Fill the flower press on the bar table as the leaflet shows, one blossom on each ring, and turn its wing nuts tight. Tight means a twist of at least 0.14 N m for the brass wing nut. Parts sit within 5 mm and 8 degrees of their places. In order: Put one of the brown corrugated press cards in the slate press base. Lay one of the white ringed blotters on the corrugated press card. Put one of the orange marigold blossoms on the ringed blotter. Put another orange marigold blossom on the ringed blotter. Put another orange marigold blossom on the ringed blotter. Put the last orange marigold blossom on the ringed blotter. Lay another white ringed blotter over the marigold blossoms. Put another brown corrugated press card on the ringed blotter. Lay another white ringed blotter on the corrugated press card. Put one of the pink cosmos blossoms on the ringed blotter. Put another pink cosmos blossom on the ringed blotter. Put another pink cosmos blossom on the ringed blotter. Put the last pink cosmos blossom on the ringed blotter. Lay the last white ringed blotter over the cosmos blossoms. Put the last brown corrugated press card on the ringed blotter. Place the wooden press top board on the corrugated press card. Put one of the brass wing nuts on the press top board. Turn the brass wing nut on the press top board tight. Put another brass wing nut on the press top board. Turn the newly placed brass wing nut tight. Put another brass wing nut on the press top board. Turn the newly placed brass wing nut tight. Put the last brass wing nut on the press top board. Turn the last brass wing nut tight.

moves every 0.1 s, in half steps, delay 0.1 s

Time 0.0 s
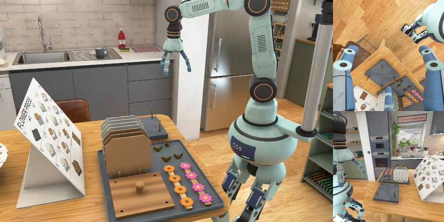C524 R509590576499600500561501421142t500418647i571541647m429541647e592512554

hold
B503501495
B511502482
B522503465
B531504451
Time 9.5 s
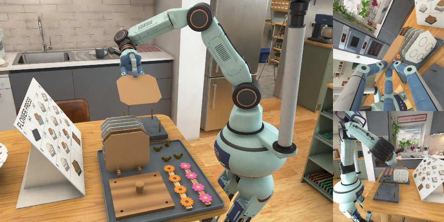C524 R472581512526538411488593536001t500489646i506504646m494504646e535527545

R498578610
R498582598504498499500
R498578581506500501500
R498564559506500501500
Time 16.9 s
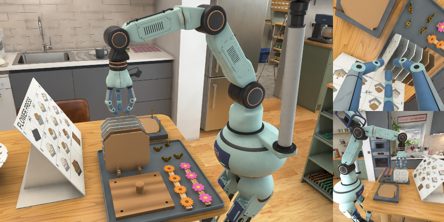C524 R461603481500600500529500404024t500480647i517510647m483510646e539527516

R500532500
R500526500t500506500i495497500m504498500
R500516500t500506500i494497500m504497500
Rt500506500i495497500m504497500
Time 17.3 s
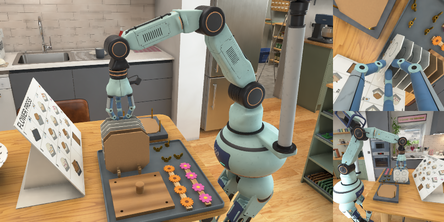C524 R461610481500600500530500404014t500486647i513507647m486508647e538527516

Rt500506500i494497500m504497500
Ri496498499m505498500
Rt500500499i499499499m505497500
Rm505497500
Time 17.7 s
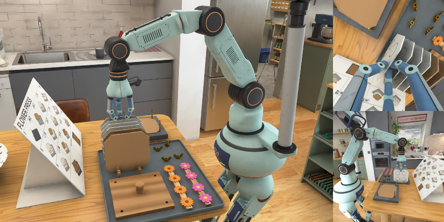C524 R461610481500600500530500404005t500490648i508506648m490506647e538527516

Rm505496499
Rt500506498i495497498m503497498
Rt500510496i490494495m508495494
Rt500514494i486491491m512492491
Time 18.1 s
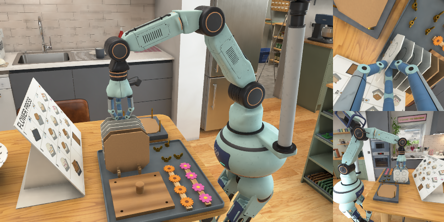C524 R461610481500600500530500404002t500490647i508505647m493505647e538527516

R500496500i487491491m513491490
R500478500t500512494
R504456503500502500500
R518438512500514500500i487491492m512492492
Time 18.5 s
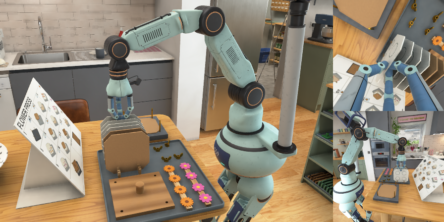C524 R461608481500600500530500404000t500491647i506505646m494505646e538527516

R540430525500530500500
R567430542500552500500
R586436557502572498500
R586448561504580493500
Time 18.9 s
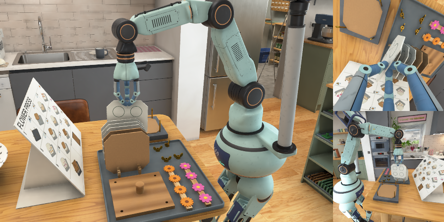C524 R469594487500600500507500400000t500491647i506505646m494505646e549520521

R572458556507580487500
R553472550510580480500
R537484547510580473500
R520496541511576468500
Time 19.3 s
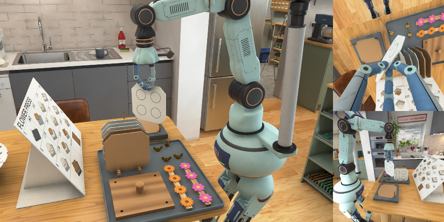C524 R487584500511599502442508419000t500491647i506505646m494505646e561514528

R506506538512574464500
R499514536512574460500
R497514536512572460500
R497514536512572462500
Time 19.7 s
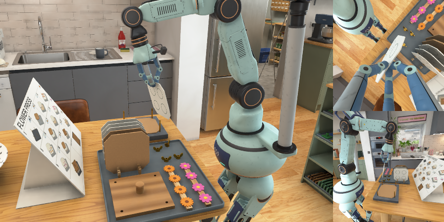C524 R490585507534594497415529457000t500491647i506505646m494505646e553517528

R497514536510572461500
R496516540508572463500
R491522545506574462500
R481530553500572461500
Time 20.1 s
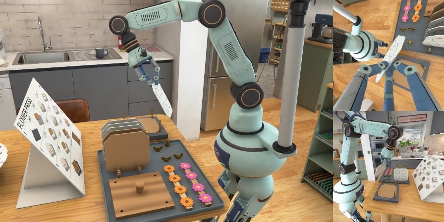C524 R489588515553582478418556508000t500491647i506505646m494505646e541522533

R469538563492574462500
R456548573483572466500
R451554580478570469500
R450554575477562473500
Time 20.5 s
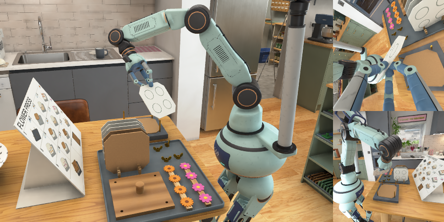C524 R482597530551560438457580542000t500491647i506505646m494505646e528533550

R454548564477552481500
R463540550480542486500
R472530535486530491500
R486514518495514497500
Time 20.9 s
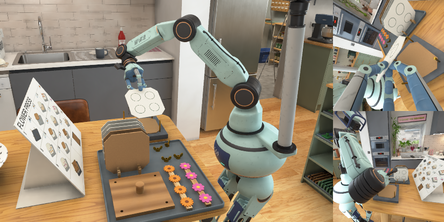C524 R473605541533543416483590540000t500491647i506505646m494505646e523541560

R497504505
R500500498500500500500
hold
hold
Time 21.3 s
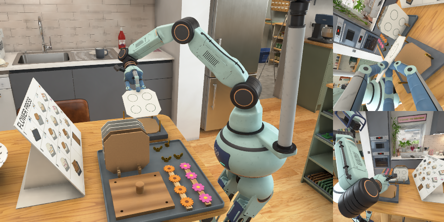C524 R471607543528540413487591538000t500491647i506505646m494505646e522543563

hold
R504516491500504502500t500511494i489492492m511492492
R508532483499508506500i489492493m510493493
R505540487t500510495i490493493
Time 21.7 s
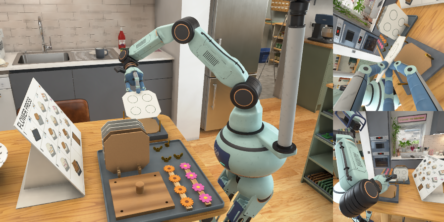C524 R471609542526540412487591538000t500491647i506505646m494505646e522542563

R501544496m509493494
R500548500t500509495i491493494
R500546500m509494494
R500546502
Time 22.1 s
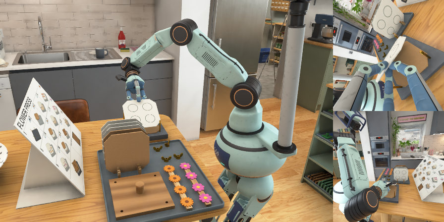C524 R471619541524540412486591538000t500491647i506505646m494505646e521544563

R499542504
R499540506
R496538507
R496538507
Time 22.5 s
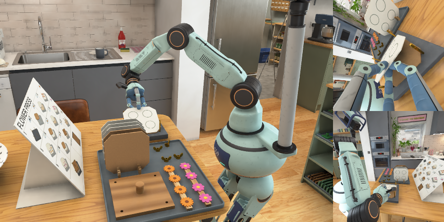C524 R471629542524540412486591538000t500491647i506505646m494505646e517551566

R496536507
R498534508
R499530506t500507497i494495496m507495496
R500518502t500502499i498498499m502498499
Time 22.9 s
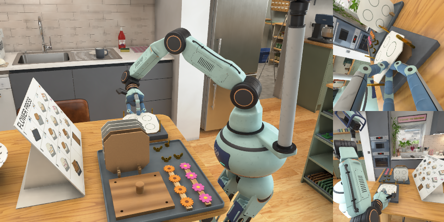C524 R471637544524540412486591538001t500491647i506506646m494505646e514556568

R500508500t500499500i501500500m499500500
Rt500497500i503501500m497501500
R500502502t500495500i504502500m495502500
R498500508t500494500i507503500m493503500
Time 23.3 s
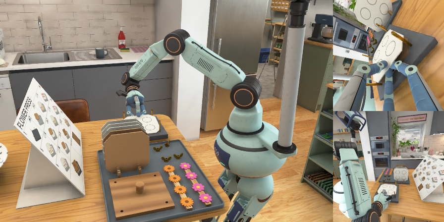C524 R471638544524540412486591538004t500488647i507506647m492505646e514556568

R495500513t500494499i508503500m492504500
R494500519t500497499i508503500m493504500
R493500523t500500499i506503500m494504501
R493496523t500501500i502501500m497503501
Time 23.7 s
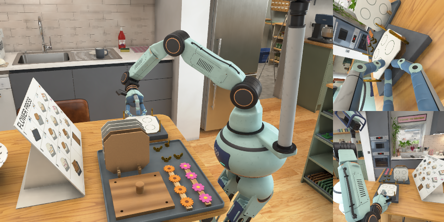C524 R469638548524541412486591538019t500483646i516509646m484509646e514558570

R494490517i499499501m500500501
R496482511i497499500m503499500
R497480505
R500486502i498499500m502499500
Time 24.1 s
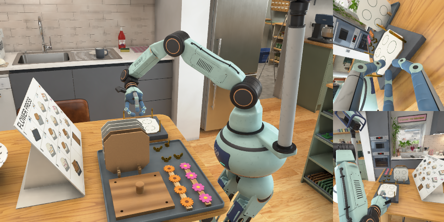C524 R468635551524541412486591538018t500484646i515509646m485509647e514558571

hold
hold
hold
R498482500508500502500t500496501i504502500m497502500
R500462498517500506500
